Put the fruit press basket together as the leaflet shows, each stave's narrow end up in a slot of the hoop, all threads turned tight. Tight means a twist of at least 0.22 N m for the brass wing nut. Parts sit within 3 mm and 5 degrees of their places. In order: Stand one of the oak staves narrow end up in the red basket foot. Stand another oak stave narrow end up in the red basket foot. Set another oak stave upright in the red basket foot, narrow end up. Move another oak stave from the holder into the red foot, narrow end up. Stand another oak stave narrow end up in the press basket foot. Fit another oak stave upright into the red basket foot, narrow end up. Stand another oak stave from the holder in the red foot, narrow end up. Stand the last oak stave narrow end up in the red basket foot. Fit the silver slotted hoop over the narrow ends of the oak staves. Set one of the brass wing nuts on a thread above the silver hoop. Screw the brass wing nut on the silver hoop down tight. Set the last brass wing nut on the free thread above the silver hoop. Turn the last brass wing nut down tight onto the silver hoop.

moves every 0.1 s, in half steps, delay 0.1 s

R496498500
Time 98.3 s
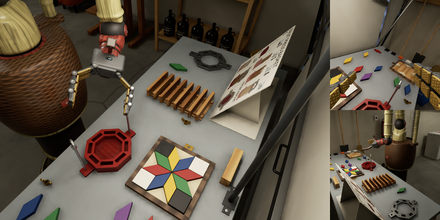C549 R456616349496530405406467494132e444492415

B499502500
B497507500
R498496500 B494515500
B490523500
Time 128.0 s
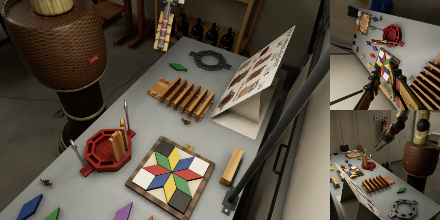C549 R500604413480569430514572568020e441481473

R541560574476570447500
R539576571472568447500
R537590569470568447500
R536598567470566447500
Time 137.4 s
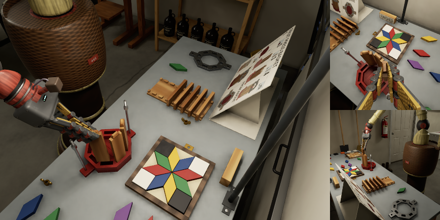C549 R450627338557582505508501400011e397500413

hold
hold
Re502520502
hold
hold
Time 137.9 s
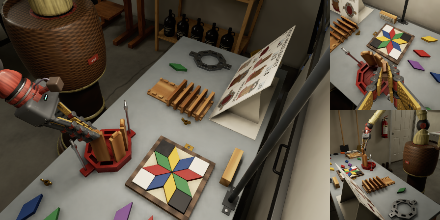C549 R450627338557582505508501400011e397501413

R500498504
R502502504
R502508504
R504514504
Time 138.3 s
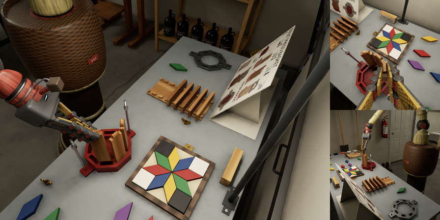C549 R450627339557582505508501400011e397501413

R504518504
R504520504
R502520504
R500522504500502500500
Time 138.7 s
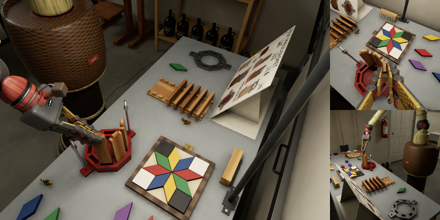C549 R451631339557582505508501400011e398503412

R498522504
R498520504
R500514504
R500508504
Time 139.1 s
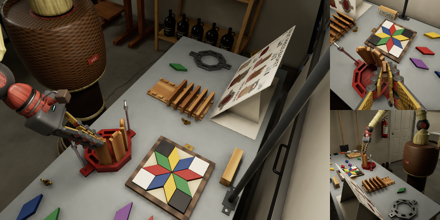C549 R451637339557582505507501400011e398507410

Re502518496
hold
hold
R500498502502500500510
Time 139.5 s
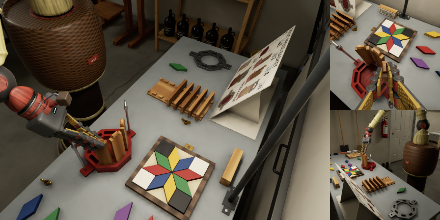C549 R451638339557582505507501400011e398507410

R500498502502500500508
hold
hold
hold
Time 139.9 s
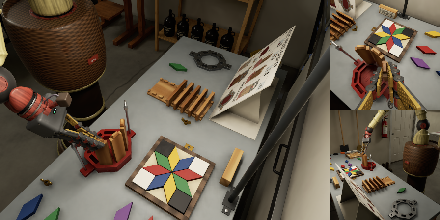C549 R451638339557582505507502400017e398508409

hold
R498494504
R498486504
R498476504
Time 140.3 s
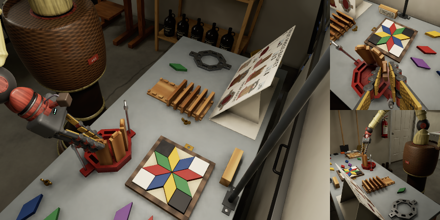C549 R451638339557582505507502400020e398507410

R500458502
R502444504498498502500
R511438516492498502500
R523446535486498503500
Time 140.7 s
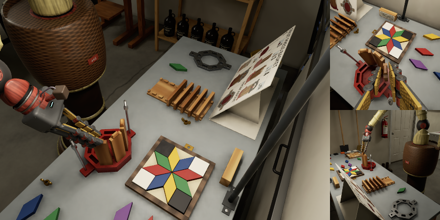C549 R451629339556583505508500400020e398500415

R544460562474494509500
R563470584464492513500
R572478601457490516500
R572480603455490520500
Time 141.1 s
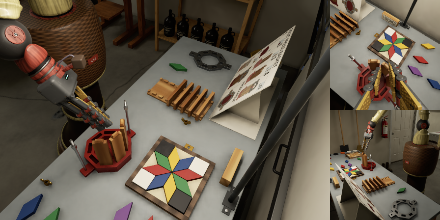C549 R461622352551585489512480403020e402489436

R570484599457490522500
R567488591463492521500
R559494578469492519500
R552498566475492519500
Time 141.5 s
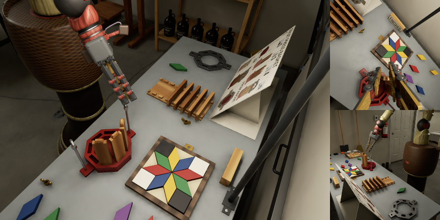C549 R474620370540586468522457412020e406484451

R546504560479492519500
R544508558481494519500
R546512564481494523500
R547516570481492527500e596498514
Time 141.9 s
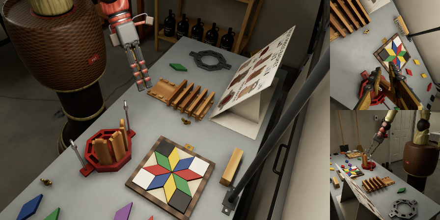C549 R485621385529584454534446423020e426472451

R555526580481492531500
R561532588483492535500
R565544592484490541500
R565552590488490544500
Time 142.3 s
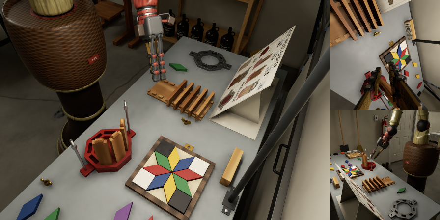C549 R497627402512582443552446433020e449477459

R563558590490492544500
R563558590492492544500
R561558590496492544500
R561558590498492546500
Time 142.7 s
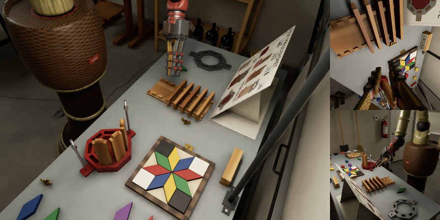C549 R510638419492578438569459440020e467490469

R561558590500494546500
R559556586502494544500
R553548576503494538500
R542540562503496530500
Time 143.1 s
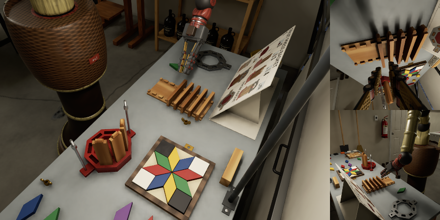C549 R524651440467569436582488444020e488518484

R527526541503498520500
R515514523504498512500
R506502508
hold
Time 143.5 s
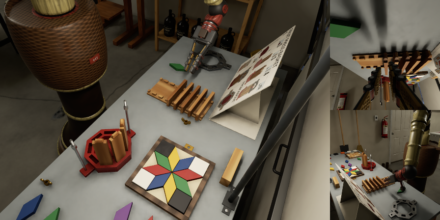C549 R530657448458565436584501445020e492529488

hold
hold
R498498500500500500500
hold
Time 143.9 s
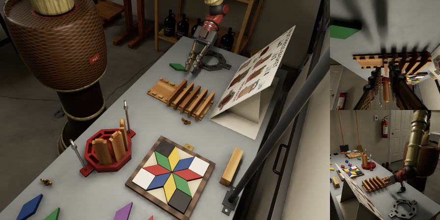C549 R530657448458565436584500445020e492529488

R498498498
R496500494
R492508490
R489516484
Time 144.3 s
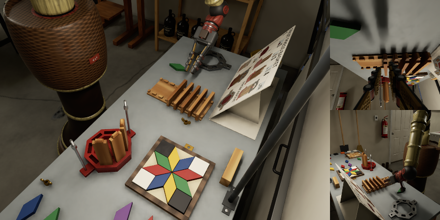C549 R530658447458565437584500445020e493530487

R487520480
R487522478
R487522480
R487522483
